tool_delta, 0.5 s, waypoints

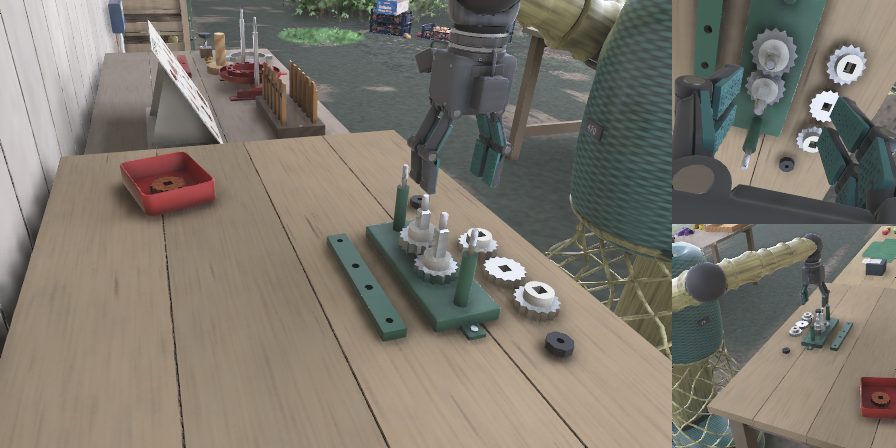R 161 265 594, 0 100 0, 95 0 32, 76. Base. Camera 418, 2 50 86, 100 -4 0

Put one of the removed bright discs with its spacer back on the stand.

R412571513500500501500 B501500500
